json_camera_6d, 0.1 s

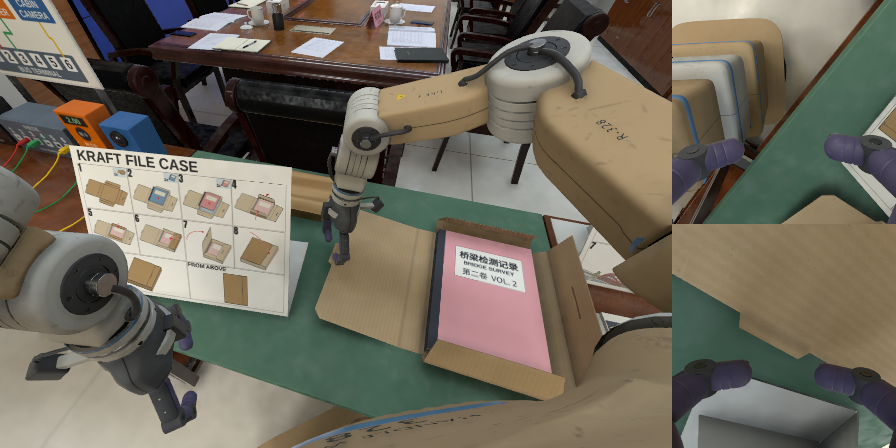R -10 58 631, -19 73 65, 28 68 -68, 39, tips 0 -29 130, 0 27 131. L -189 191 368, 2 66 75, -38 -69 61, 52, tips 0 34 133, 0 -34 133. Base. Head -23 49. Camera 562, 0 -66 -75
{"right": {"position": [-0.010, 0.058, 0.631], "rotation": [0.940, -0.054, 0.338, 0.283, 0.679, -0.677], "gripper": 0.039, "thumb": [0.000, -0.029, 0.130], "index": [0.000, 0.027, 0.131]}, "left": {"position": [-0.189, 0.191, 0.368], "rotation": [-0.923, 0.301, -0.238, -0.383, -0.692, 0.611], "gripper": 0.052, "thumb": [0.000, 0.034, 0.133], "index": [0.000, -0.034, 0.133]}, "base": [0.000, 0.000, 0.000], "head": [-0.401, 0.848]}

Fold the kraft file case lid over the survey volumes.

{"right": {"position": [-0.015, 0.064, 0.636], "rotation": [0.899, -0.219, 0.379, 0.430, 0.608, -0.668], "gripper": 0.039, "thumb": [0.000, -0.029, 0.130], "index": [0.000, 0.027, 0.131]}, "left": {"position": [-0.190, 0.191, 0.368], "rotation": [-0.923, 0.301, -0.238, -0.383, -0.692, 0.612], "gripper": 0.052, "thumb": [0.000, 0.035, 0.133], "index": [0.000, -0.034, 0.133]}, "base": [0.000, 0.000, 0.000], "head": [-0.401, 0.848]}
